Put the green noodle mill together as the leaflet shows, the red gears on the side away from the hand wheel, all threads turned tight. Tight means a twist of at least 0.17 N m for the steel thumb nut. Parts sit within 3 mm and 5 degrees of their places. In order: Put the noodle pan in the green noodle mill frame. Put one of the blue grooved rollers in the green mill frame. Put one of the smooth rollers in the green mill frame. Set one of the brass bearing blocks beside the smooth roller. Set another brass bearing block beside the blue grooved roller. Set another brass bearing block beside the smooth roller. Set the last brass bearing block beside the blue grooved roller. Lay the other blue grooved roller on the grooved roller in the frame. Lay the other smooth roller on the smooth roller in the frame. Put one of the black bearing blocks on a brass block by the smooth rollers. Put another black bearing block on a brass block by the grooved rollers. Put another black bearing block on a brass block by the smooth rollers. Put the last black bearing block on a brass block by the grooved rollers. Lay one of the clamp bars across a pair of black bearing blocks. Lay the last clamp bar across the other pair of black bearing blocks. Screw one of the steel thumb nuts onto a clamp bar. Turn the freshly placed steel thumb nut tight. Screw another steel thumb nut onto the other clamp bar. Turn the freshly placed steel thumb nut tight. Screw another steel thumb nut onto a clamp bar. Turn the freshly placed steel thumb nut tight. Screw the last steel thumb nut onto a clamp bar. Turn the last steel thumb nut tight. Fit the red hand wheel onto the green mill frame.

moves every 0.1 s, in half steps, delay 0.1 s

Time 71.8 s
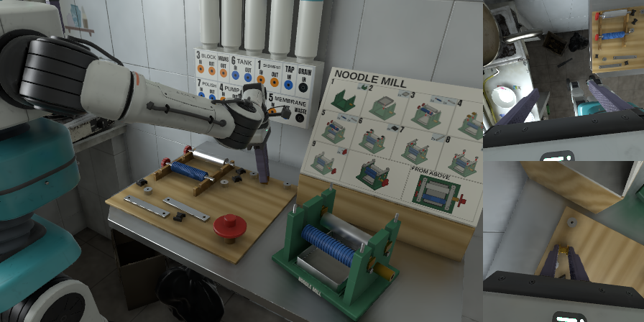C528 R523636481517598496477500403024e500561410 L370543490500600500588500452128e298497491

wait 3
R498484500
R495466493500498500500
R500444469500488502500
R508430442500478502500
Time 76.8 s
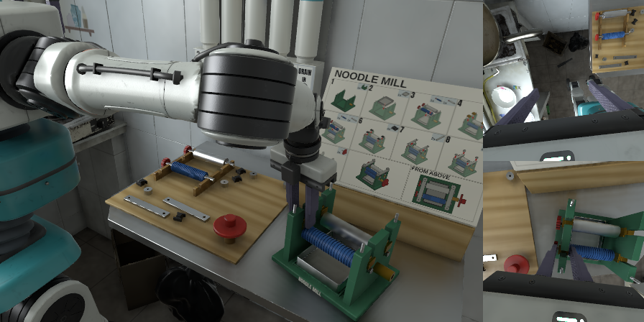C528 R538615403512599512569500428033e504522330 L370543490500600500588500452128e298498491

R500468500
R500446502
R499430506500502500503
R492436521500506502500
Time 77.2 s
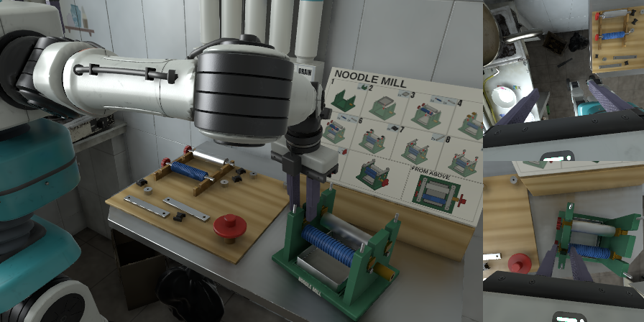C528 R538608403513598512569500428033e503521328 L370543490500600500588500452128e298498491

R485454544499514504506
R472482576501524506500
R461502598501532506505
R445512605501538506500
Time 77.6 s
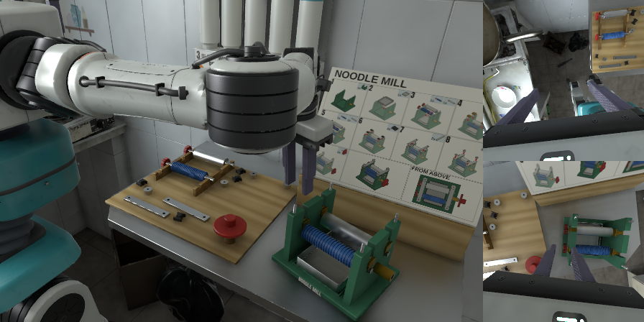C528 R534598413511599511561502420039e507526334 L370543490500600500588500452128e298498491

R431518604501542506500e535564605
R420520600500542508500e524556607
R415518594500542508500
R410522589499544506500
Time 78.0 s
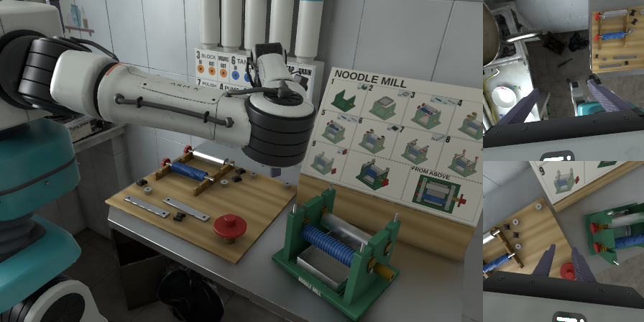C528 R517602439507599507530505405042e516544362 L370543490500600500588500452128e298497491

R406520586499544506500
R404520586501542506500
R403520584499542506500
R403522582499542506500
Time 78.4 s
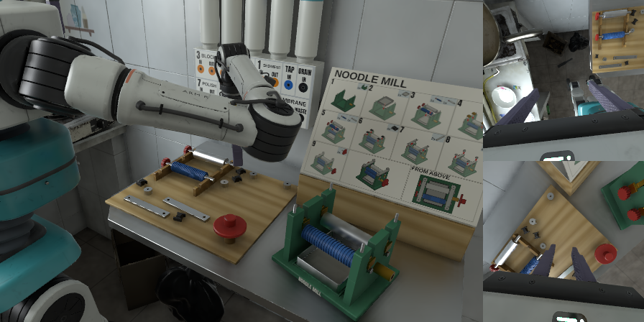C528 R496606458505600504497504400042e512554388 L370543490500600500588500452128e298497491

R403526582499542506500
R403534580499542506500
R408538579499540504500
R420548567500534502500
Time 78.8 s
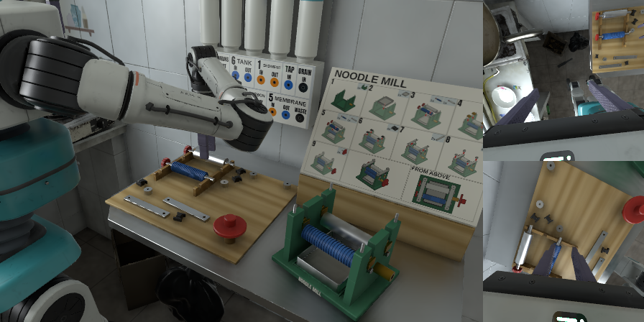C528 R477612474502600501468502405042e504559405 L370543490500600500588500452128e298497491

R436552554500528502500
R460550533500516502500
R483542515502508502500
R495530505
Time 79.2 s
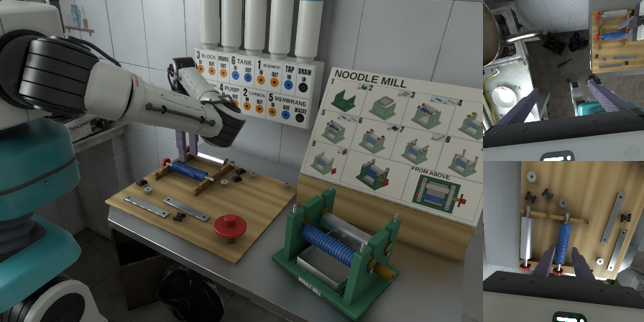C528 R463622486500600499449499414042e492565418 L370543490500600500588500452128e298497491

R500516502
R500506500
hold
hold
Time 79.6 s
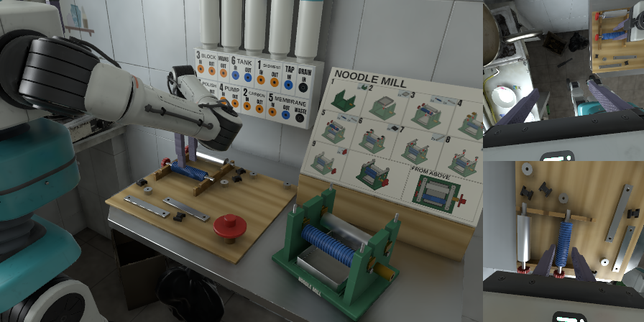C528 R462627487500600500448500414042e491566418 L370543490500600500588500452128e298498491

hold
hold
R500512500
R500526500
R500534500
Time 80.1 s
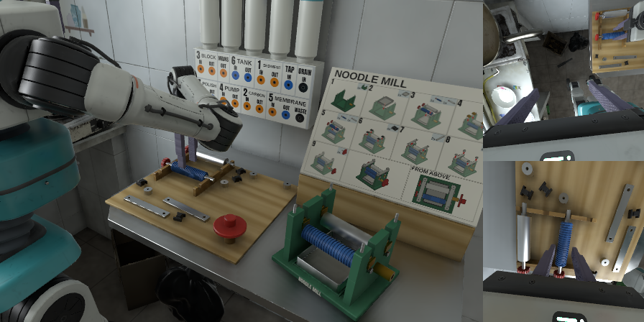C528 R462628487500600500448500414042e491567418 L370543490500600500588500452128e298498491

R500534500
R500526500
R500514500
hold
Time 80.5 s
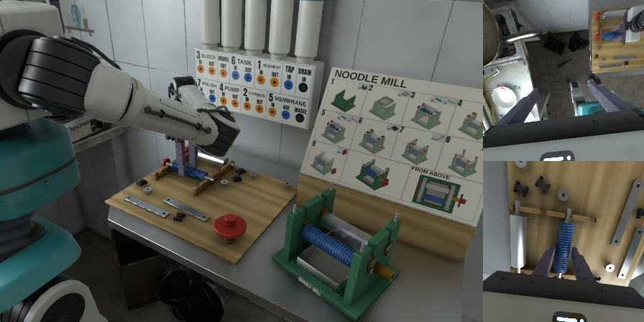C528 R462635487500600500448500414042e490569417 L370543490500600500588500452128e298498491

R500502500
R500500500500500500460
R500500500500500500460
R500500500500500500460
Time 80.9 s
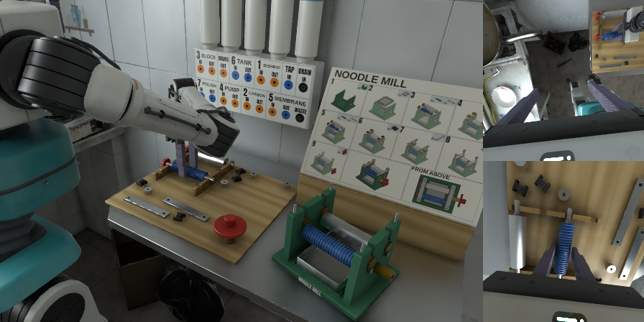C528 R462635487500600500448500414040e490570417 L370543490500600500588500452128e298498491

R500500500500500500467
hold
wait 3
R500484500
R500464498
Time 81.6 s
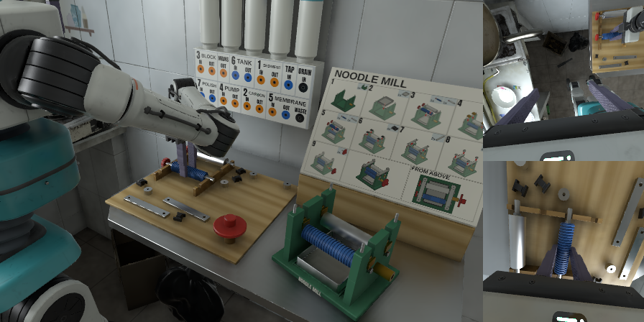C528 R462634487500600500448500414033e490569417 L370543490500600500588500452128e298498491

R506434493
R518412481
R540410457500504500500
R561420433500506500500
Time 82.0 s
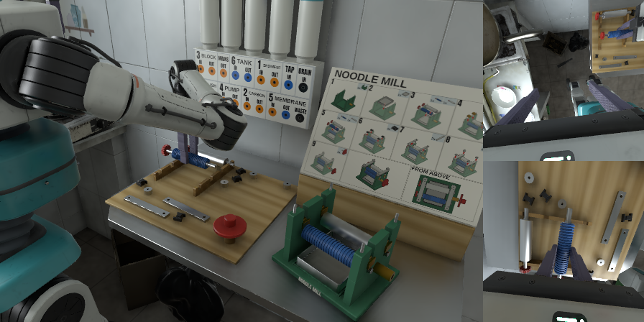C528 R465620484500600500448500415033e493565416 L370543490500600500588500452128e298498491

R579436416500506500500e566464420
R587452408498508500500e567454404
R588466402498508502500e557458394
R589474400498508502500e544466387
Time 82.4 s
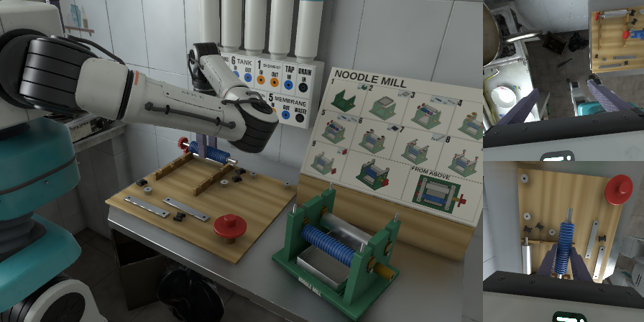C528 R483607465500600501443501418033e507557399 L370543490500600500588500452128e298497491

R590476401498508500500
R590476401498508500500
R590476401498508500500
R590476402500508500500
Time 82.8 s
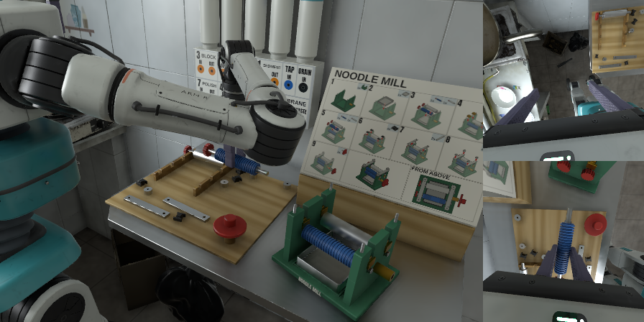C528 R503602443500600500438500421033e515549373 L370543490500600500588500452128e298498491

R588476402500508500500
R588476402498508498500
R590476402498508498500
R590476402500508500500
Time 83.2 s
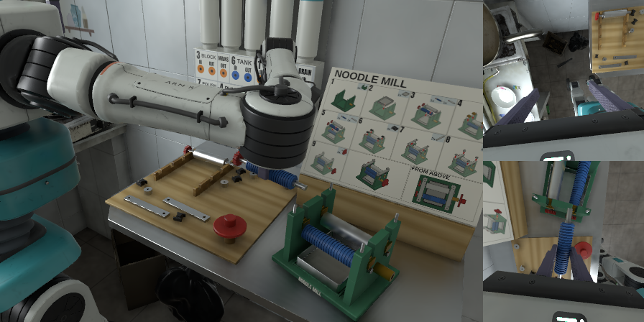C528 R525596418500600500433500426033e512534344 L370543490500600500588500452128e298498491

R590482402500508500500
R588490404498508500500
R578506412498508498500
R567522426498506498500
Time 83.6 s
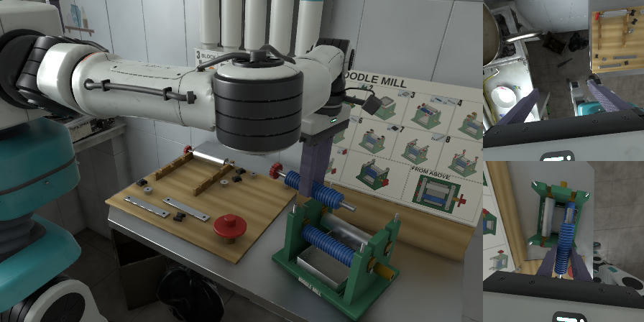C528 R543594399499600500429500429033e507525334 L370543490500600500588500452128e298497491

R543534452498504498500
R521538478
R508530493
R500516500500500500500
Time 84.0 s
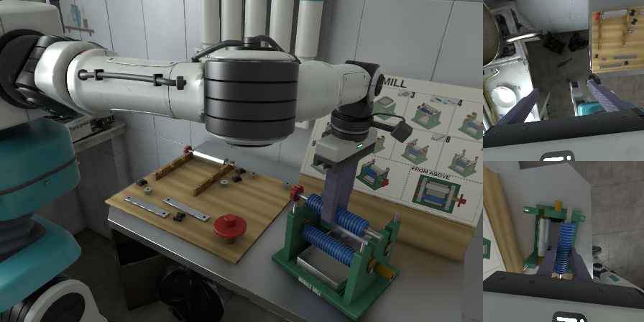C528 R551602390501600500428500431033e505522331 L370543490500600500588500452128e298497491

R498506502
hold
R500498500
R500498500
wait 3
R500500502
R498502502
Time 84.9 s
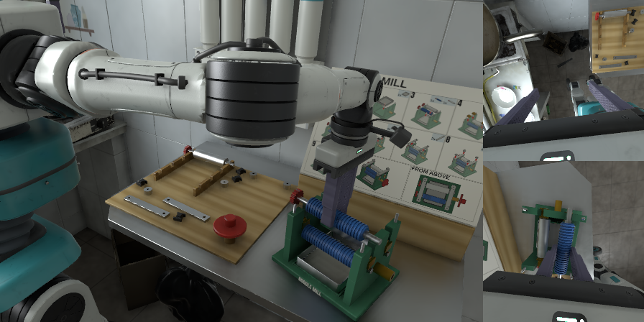C528 R551603390500600500427500431033e506522332 L370543490500600500588500452128e298497491

R498506500
R500512500
R500524500
R500532500
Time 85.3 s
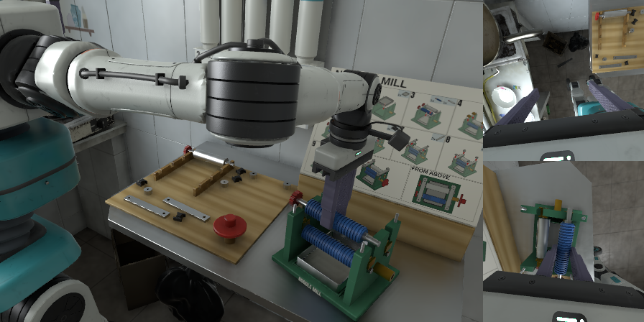C528 R551605390500600500427500431033e506523332 L370543490500600500588500452128e298497491

R500532500
R500526500
R500514500
hold
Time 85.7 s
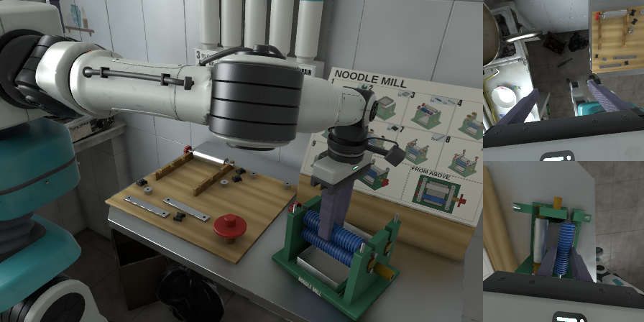C528 R551613390500600500427500431033e507524333 L370543490500600500588500452128e298497491

hold
R500502500500500500511
hold
hold
hold
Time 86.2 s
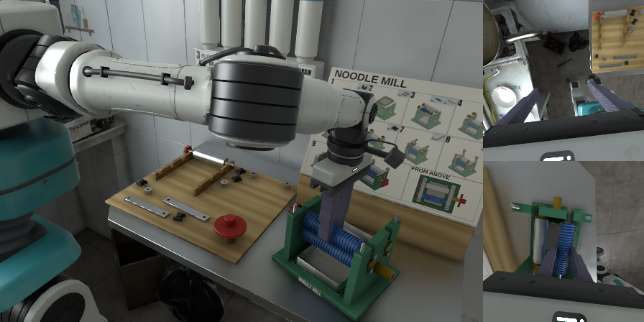C528 R551613390501600500427500431037e507524333 L370543490500600500588500452128e298497491

hold
hold
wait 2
R500484502
R500464502
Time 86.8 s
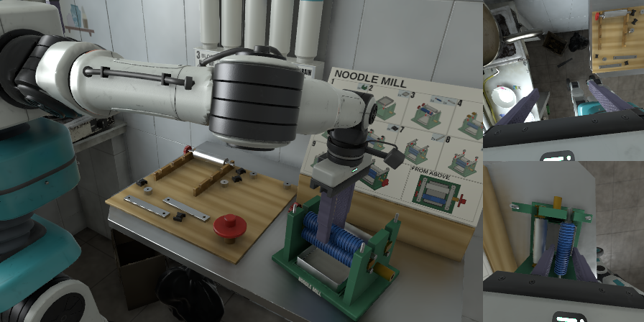C528 R551613390500600500427500431044e507524333 L370543490500600500588500452128e298497491

R497438504
R492420511
R479424532502498500500
R463442560502496500500
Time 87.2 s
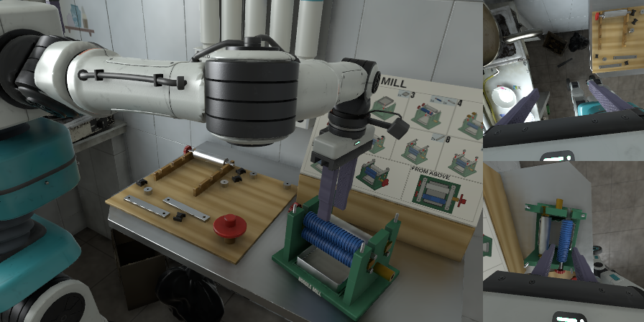C528 R549598392501600501427501431044e506522331 L370543490500600500588500452128e298497491

R447466587502494498500
R435490605502492498500
R429506612502492498500
R427518613502494498500
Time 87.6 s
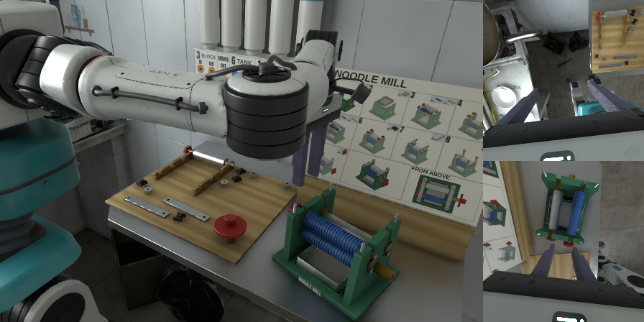C528 R537592413502600502431503427044e510529338 L370543490500600500588500452128e298497491

R427524611502494498500e524560589
R429524612504492499500e517550594
R429524612504492499500
R429526612504492499500
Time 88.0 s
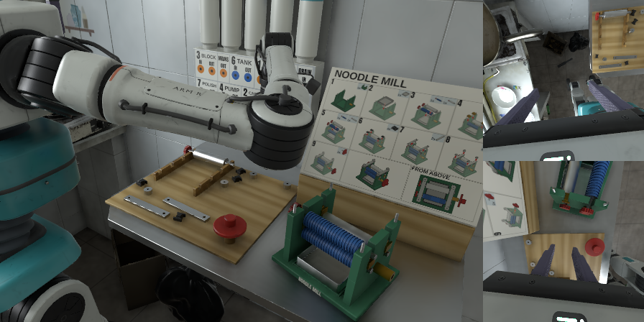C528 R518598441503600505436506424044e516545364 L370543490500600500588500452128e298497491

R429526612505492497500
R429524612503492496500
R427524611505492497500
R427524611504492499500
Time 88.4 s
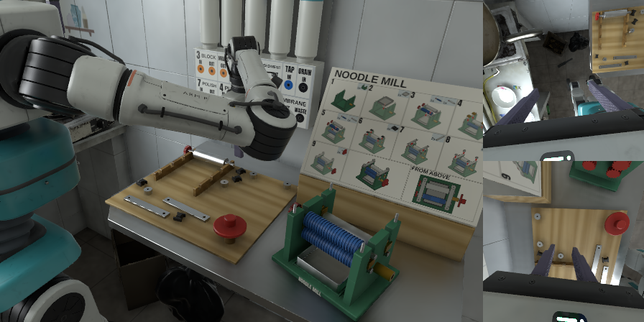C528 R502603466505600507441509420044e512554389 L370543490500600500588500452128e298497491

R429524612504492499500
R429528612505494497500
R431534612505494497500
R434540609505492497500
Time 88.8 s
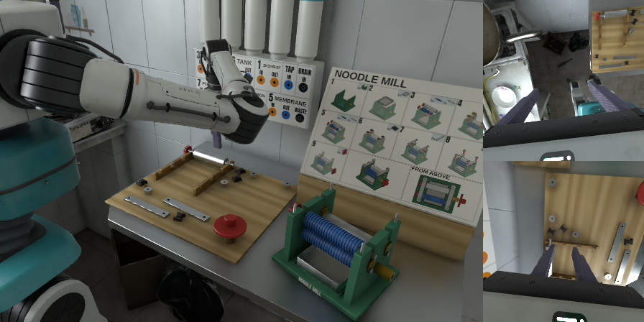C528 R488609488506599509444511418044e504557407 L370543490500600500588500452128e298497491

R442552598505494497500
R454560582504494499500
R474556554
R492548527
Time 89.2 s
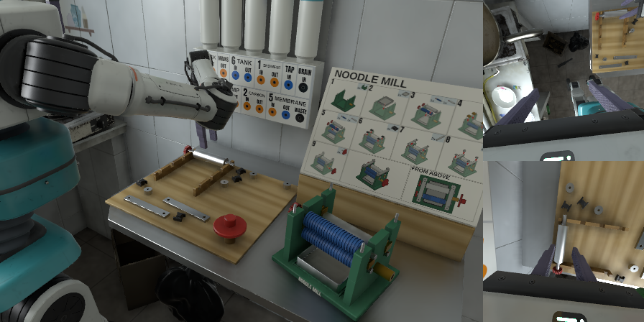C528 R476621509507599511449513415044e486558428 L370543490500600500588500452128e298497491

R500534510
R501520504
R502508500502500498500
hold
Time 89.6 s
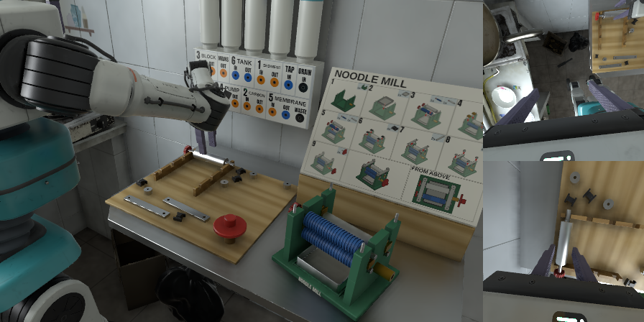C528 R476626510507599511449513415044e484560428 L370543490500600500588500452128e298497491

hold
hold
hold
R502514502
R504526503
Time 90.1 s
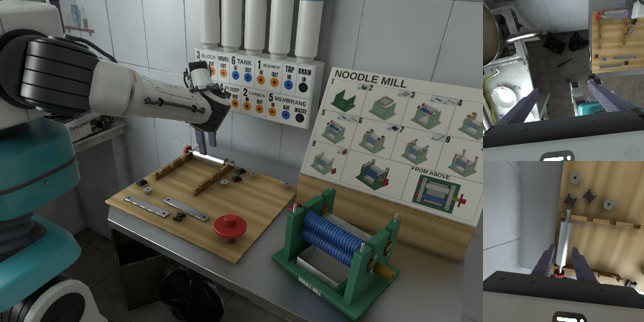C528 R476626510507599512449514415044e484560428 L370543490500600500588500452128e298497491

R502534502
R503534505
R501526504
R500516502
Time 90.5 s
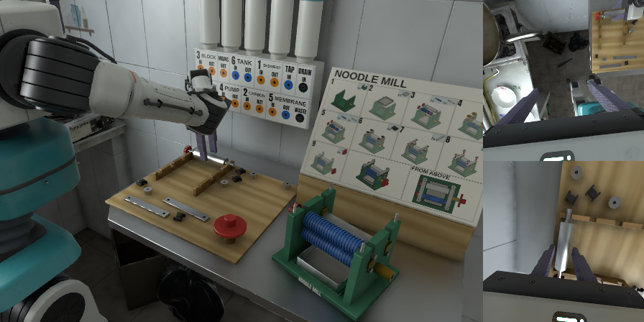C528 R477633511507599512449514415044e482562429 L370543490500600500588500452128e298497491

hold
hold
R502500500500500500460
R502500500500500500460
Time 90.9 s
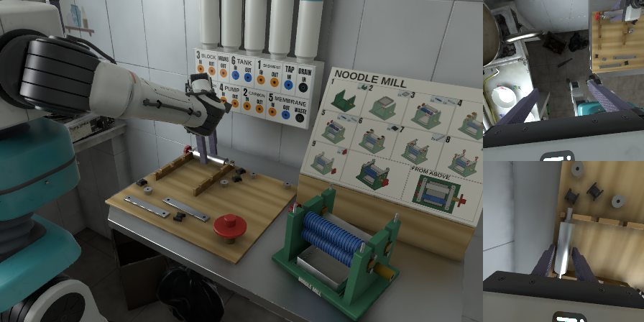C528 R477635511507599512449514415044e482563429 L370543490500600500588500452128e298497491

R500500500500500500460
hold
R500500500
R500500500500500500467
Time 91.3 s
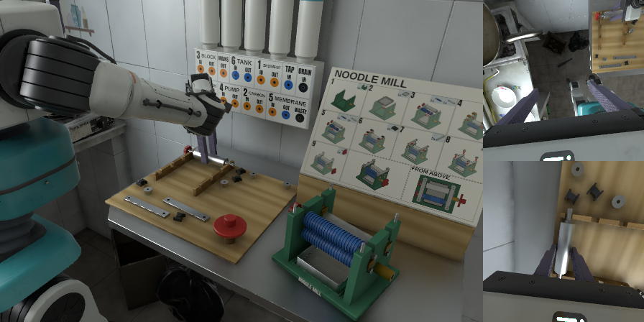C528 R477635511507599512449514415033e481563429 L370543490500600500588500452128e298497491

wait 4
R500484500
R500466500
R503436495
R510414480500502502500
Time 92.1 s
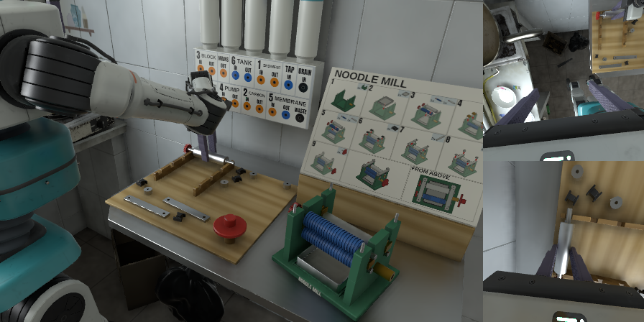C528 R477632511507599512449514415033e482562429 L370543490500600500588500452128e298497491

R528410453500504502500
R542418425498504502500
R555436405497506504500
R559452394497506504500
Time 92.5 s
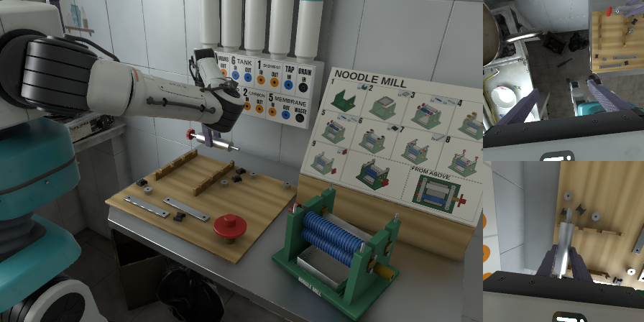C528 R483614501507599511447513416033e494557420 L370543490500600500588500452128e298497491

R562464388495506503500
R565472387495508503500
R567476387495508503500
R568478390495508503500
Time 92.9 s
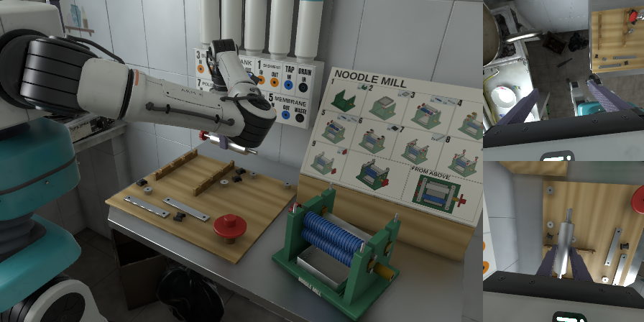C528 R498605474505599509442510419033e510555393 L370543490500600500588500452128e298498491

R572476391495508503500
R578476394496508501500
R581476397496508501500
R582478401495506503500
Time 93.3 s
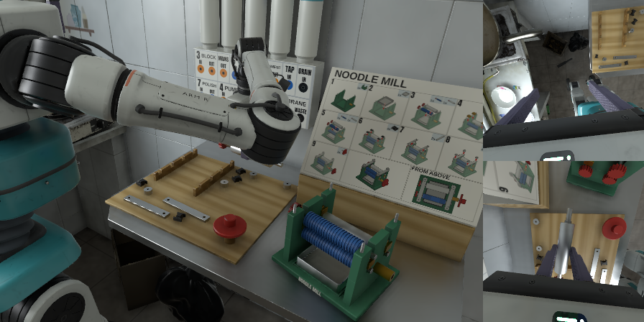C528 R512601453504600507438507422033e515550376 L370543490500600500588500452128e298497491

R586478404497506504500
R589476406498508502500
R591476409496508499500
R592480413496508501500
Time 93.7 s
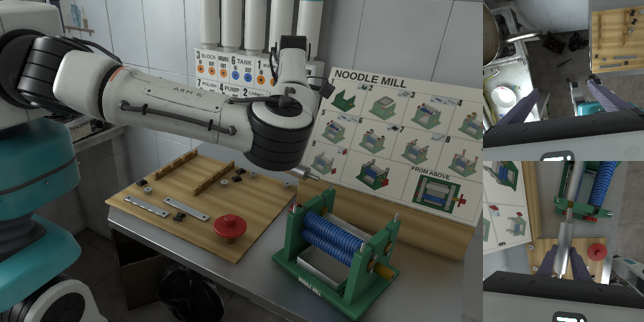C528 R534596429501600504433504426033e514540353 L370543490500600500588500452128e298497491

R594486414496508501500
R594494414496508501500
R582510423496506499500
R567524436498504500500
